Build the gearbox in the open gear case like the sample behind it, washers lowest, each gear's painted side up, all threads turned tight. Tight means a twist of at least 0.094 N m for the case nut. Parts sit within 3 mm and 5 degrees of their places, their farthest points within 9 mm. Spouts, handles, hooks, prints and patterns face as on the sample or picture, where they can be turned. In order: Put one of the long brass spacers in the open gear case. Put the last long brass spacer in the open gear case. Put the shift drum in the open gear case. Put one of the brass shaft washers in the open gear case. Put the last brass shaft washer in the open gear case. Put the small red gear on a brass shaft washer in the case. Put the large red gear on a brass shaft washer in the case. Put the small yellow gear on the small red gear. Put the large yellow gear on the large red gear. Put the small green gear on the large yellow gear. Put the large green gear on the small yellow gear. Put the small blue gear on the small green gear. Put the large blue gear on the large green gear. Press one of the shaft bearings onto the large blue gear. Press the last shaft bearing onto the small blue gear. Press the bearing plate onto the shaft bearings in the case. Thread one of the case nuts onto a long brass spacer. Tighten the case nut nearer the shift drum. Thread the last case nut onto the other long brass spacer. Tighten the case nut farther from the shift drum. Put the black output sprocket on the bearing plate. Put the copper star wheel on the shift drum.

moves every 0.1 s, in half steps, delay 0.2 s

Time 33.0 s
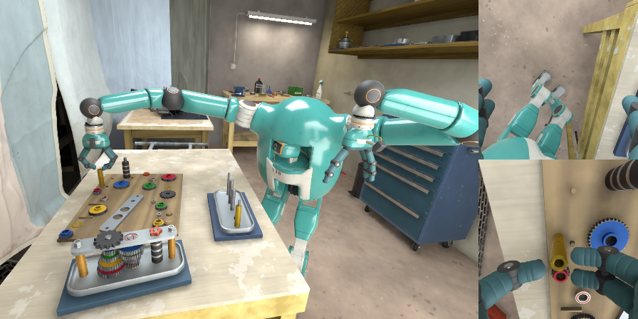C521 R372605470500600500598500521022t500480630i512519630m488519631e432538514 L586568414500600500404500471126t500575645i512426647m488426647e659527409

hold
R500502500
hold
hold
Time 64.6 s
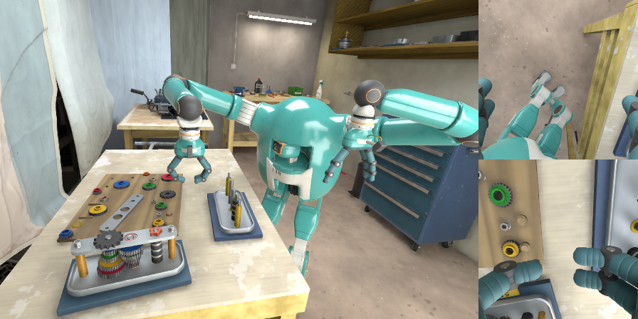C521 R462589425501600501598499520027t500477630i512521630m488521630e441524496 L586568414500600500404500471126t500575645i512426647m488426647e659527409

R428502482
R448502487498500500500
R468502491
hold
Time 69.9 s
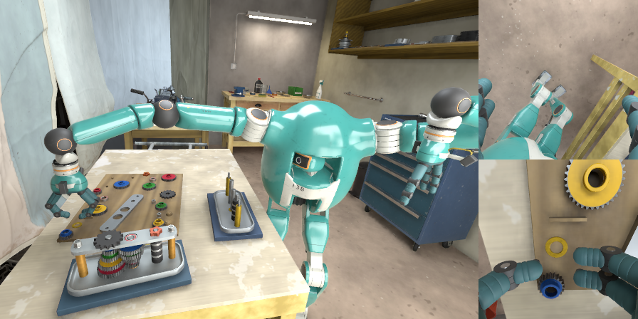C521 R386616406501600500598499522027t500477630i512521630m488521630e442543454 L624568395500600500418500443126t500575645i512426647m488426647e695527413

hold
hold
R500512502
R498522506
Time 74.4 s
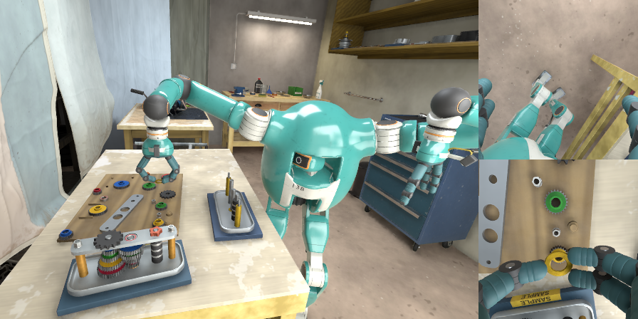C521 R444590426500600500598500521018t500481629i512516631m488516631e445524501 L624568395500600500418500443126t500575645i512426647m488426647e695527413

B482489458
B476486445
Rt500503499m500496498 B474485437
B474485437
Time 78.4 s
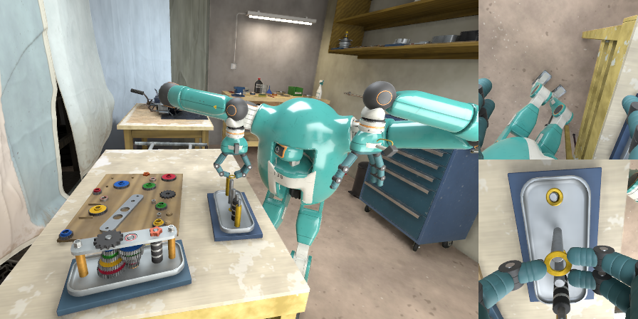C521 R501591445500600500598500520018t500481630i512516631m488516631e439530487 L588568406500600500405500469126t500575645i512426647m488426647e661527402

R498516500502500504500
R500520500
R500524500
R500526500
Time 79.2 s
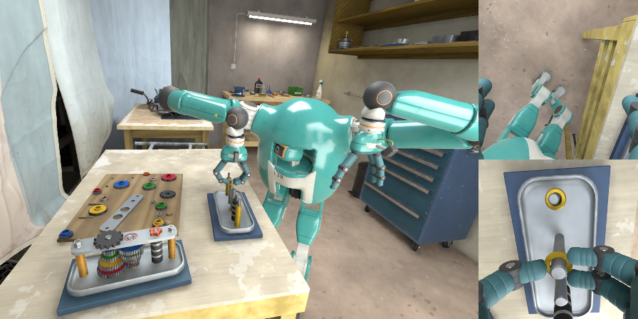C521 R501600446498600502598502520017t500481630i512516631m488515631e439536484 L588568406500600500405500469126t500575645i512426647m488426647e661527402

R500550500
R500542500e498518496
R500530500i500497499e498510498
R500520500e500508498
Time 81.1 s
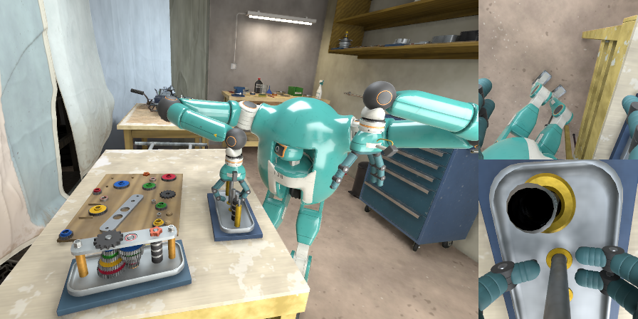C521 R501615446498600501598502520033t500474630i512524631m488524631e439542482 L588568406500600500405500469126t500575645i512426647m488426647e661526402

R500480500
R500460500
R500436500
R500420502
R500406500
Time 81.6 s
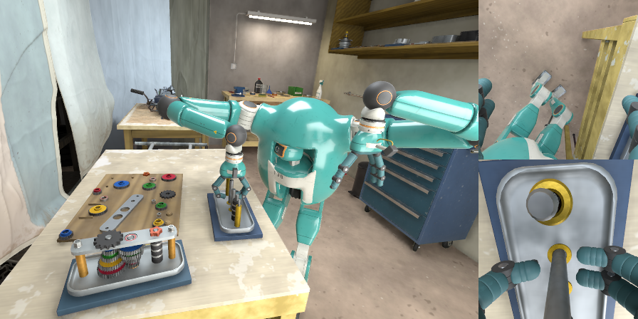C521 R501609446498600501598502520032t500475630i512524631m488524631e439538484 L588568406500600500405500469126t500575645i512426647m488426647e661526402

R496400500
R482412502e499452530
R462434505
R438464507
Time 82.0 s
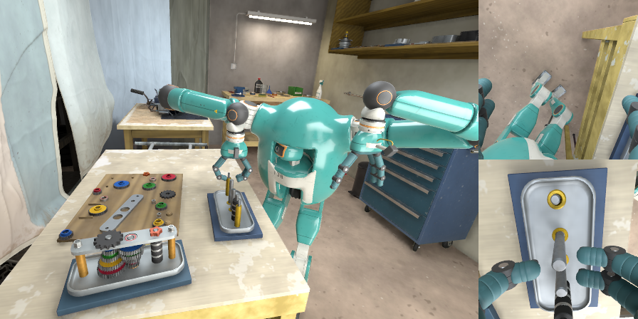C521 R500589446498600501598502520032t500475630i512524631m488524631e439528488 L588568406500600500405500469126t500575645i512426647m488426647e661526402

R418492506
R404514508
R398524508500502500500
R396528508
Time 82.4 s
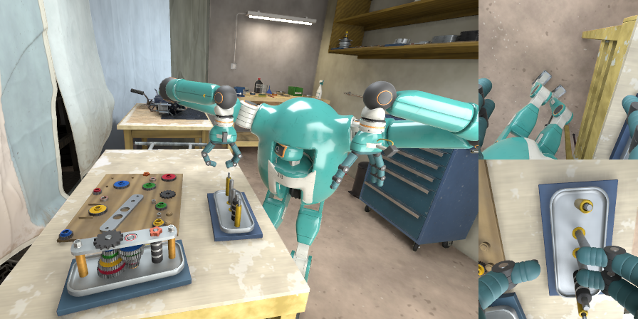C521 R485583447498600501598501520032t500475630i512524631m488524631e435528503 L588568406500600500405500469126t500575645i512426647m488426647e661527402

R398530508
R398530508
R398528508
R398528510
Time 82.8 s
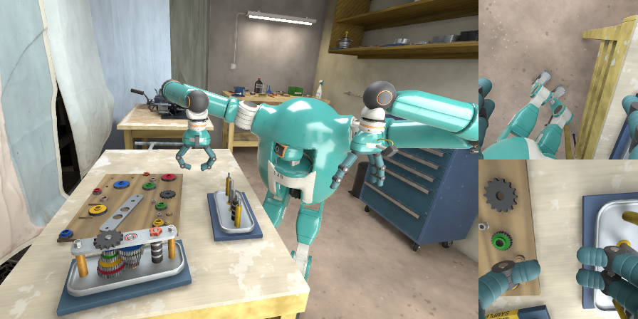C521 R463589449499600501598501519032t500475630i512524631m488524631e433530518 L588568406500600500405500469126t500575645i512426647m488426647e661527402

R398528510498500500500
R398528508
R398528508
R398528508
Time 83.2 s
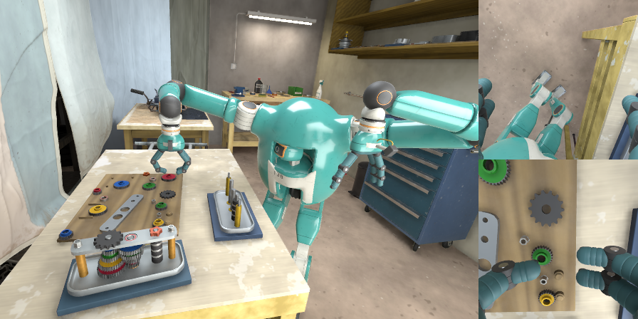C521 R441595451500600501598500519032t500475630i512524631m488524631e433531525 L588568406500600500405500469126t500575645i512426647m488426647e661526402

R396528508
R396528508e498504490
R398528508500502500500
R398526508
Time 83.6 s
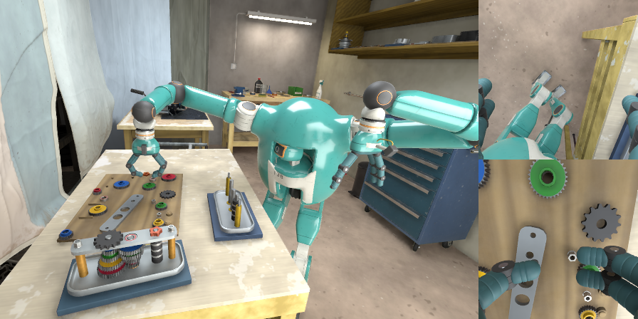C521 R419601453500600501598500519032t500475630i512524631m488524631e433533525 L588568406500600500405500469126t500575645i512426647m488426647e661527402

R400530510
R398528508
R400528506
R410524506
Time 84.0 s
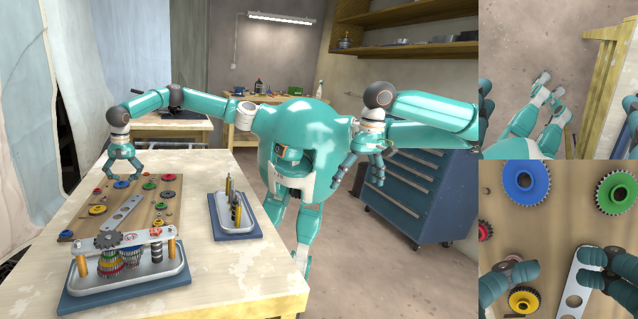C521 R397608456501600501598499519032t500475630i512524631m488524631e432537519 L588568406500600500405500469126t500575645i512426647m488426647e661527402

R424522506498500502500
R444516505
R462510503
R482504500
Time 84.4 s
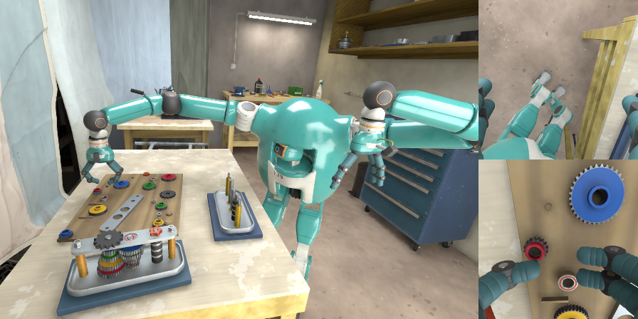C521 R379613457501600500598499519032t500475630i512524631m488524631e431544509 L588568406500600500405500469126t500575645i512426647m488426647e661527402

R494502500
hold
hold
R500512492
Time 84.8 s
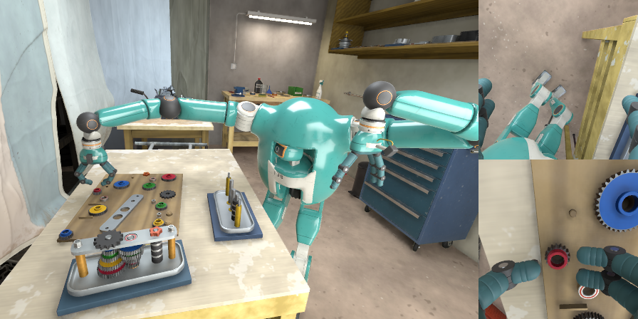C521 R376614457500600500598500519032t500475630i512524631m488524631e431545506 L588568406500600500405500469126t500575645i512426647m488426647e661527402

R500524484
R502530488
R502526496
R500520500
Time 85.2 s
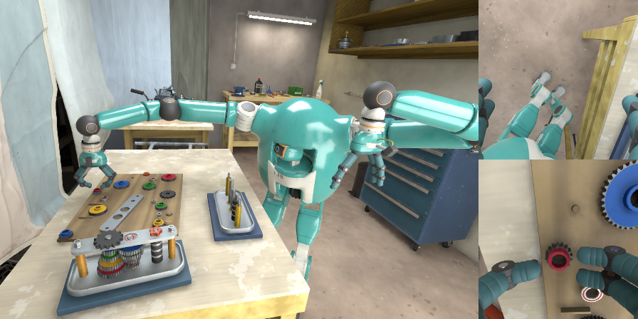C521 R376618455500600500598500519032t500475630i512524631m488524631e432548504 L588569406500600500405500469126t500575645i512426647m488426647e661527402

R500514498
R500508498
R500504500
hold
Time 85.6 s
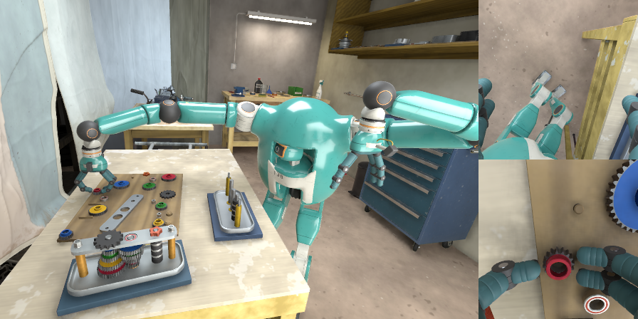C521 R376621455500600500598500519032t500475630i512524631m488524631e432549503 L588568406500600500405500469126t500575645i512426647m488426647e661527402

hold
Rt500504500i500495500m500495500
Rt500505500
Ri500494500m500495500
Rt500503500i500494500m500495500
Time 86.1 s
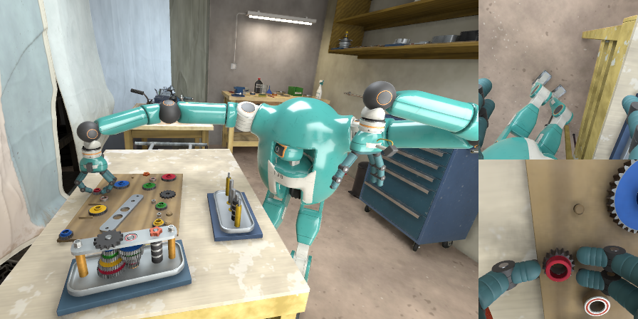C521 R376621455500600500598500519028t500477630i512522631m488522631e432549503 L588568406500600500405500469126t500575645i512426647m488426647e661527402

Ri500494500m500495500
Rt500503499i500494499m500494499
Rt500500498i500498498m500498498
Rt500504496i500496497m500496497
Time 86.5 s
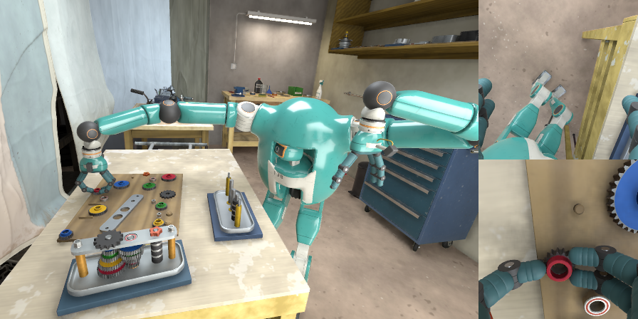C521 R376621455500600500598500519019t500480630i512517632m488517631e432549503 L588568406500600500405500469126t500575645i512426647m488426647e661527402

Rt500508495i500494496m500494496
Rt500509496i500493497m500493497
R500498500t500510496i500492497m500492497
R502488500m500491496e500484500
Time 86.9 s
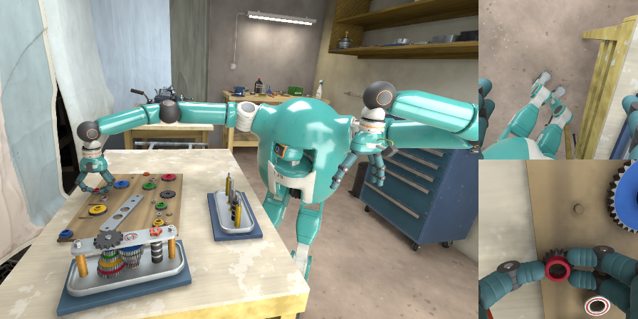C521 R376621455500600500598500519019t500480629i512516630m488516630e432549503 L588568406500600500405500469126t500575645i512426647m488426647e661527402

R506476498i500492496e500478506
R520462496
R540456495
R566456492500498500500
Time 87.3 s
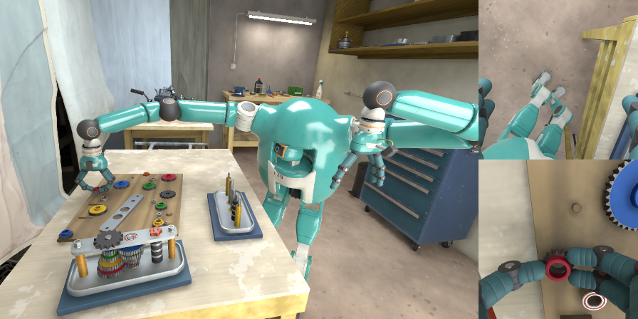C521 R378617455500600500598500519018t500481629i512516631m488516631e432545506 L588568406500600500405500469126t500575645i512426647m488426647e661526402

R588466486500496500500
R600474484500496498500
R606480484500496498500
R606482482500496498500
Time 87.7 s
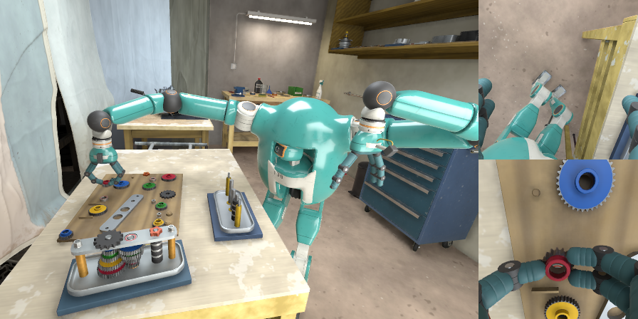C521 R392609453499600500598501520018t500481629i512516631m488516631e432538516 L588568406500600500405500469126t500575645i512426647m488426647e661526402

R606484482500496498500
R606482482500496498500
R604482484500496498500e504482502
R604482484500496498500e502488494
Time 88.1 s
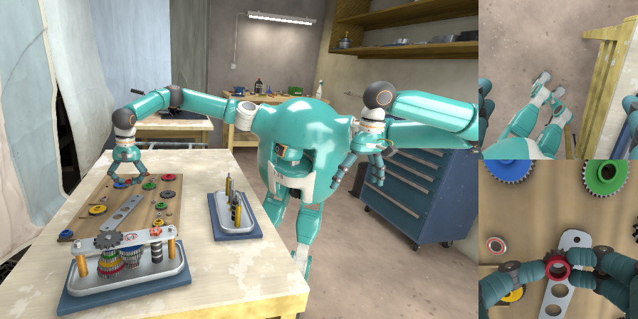C521 R415606449500600500597501523018t500481629i512516631m488516631e432535521 L588568406500600500405500469126t500575645i512426647m488426647e661526402

R606482484500496498500e500496488
R604484484502494498500e501496478
R604482482
R604482482500496500500
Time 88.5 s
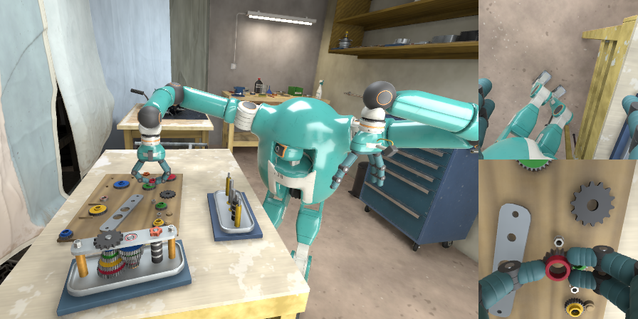C521 R437602445500600500597500526018t500481629i512516631m488516631e433533519 L588568406500600500405500469126t500575645i512426647m488426647e661526402

R604480484500496500500
R604482484500496498500
R604482482500496498500
R604482484500496498500
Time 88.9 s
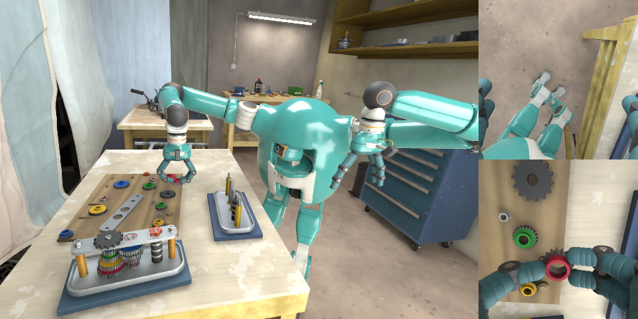C521 R459598442499600500596501529018t500481629i512516631m488516631e433533509 L588568406500600500405500469126t500575645i512426647m488426647e661527402

R606482484500496498500e516494428
R604484484500496500500e522488422
R602484482500496500500
R592488484500496498500
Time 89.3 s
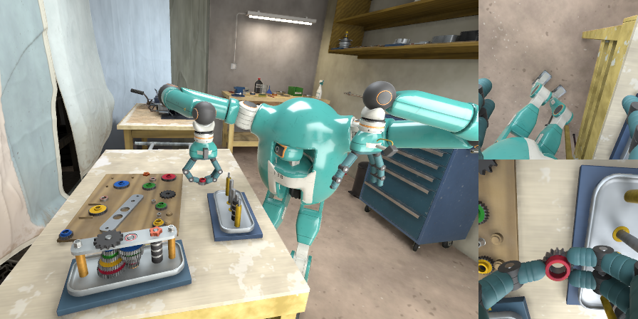C521 R482594438500600500595500532018t500481629i512516631m488516631e436532494 L588568406500600500405500469126t500575645i512426647m488426647e661526402

R576496488
R552506493500498500500
R532514495500498500500
R514512498
